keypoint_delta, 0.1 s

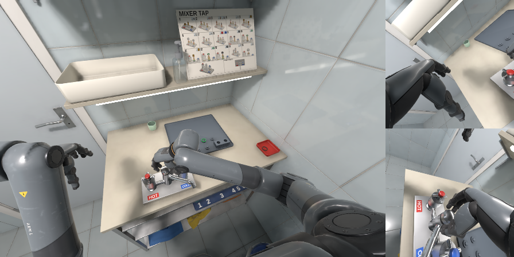R -121 544 325, 0 100 -1, -95 0 32, 45, tips 17 16 123, 26 78 125, 6 78 125, -13 41 66. L -368 409 249, 0 100 0, 26 0 -96, 96, tips 17 13 122, 29 -106 123, 6 -107 125, -18 -107 121. Base. Camera 681, 0 68 73, 100 0 0

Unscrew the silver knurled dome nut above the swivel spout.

R499500499480501479520500525t499500500i500500500m500500500r500500500 L500500500 B500500500
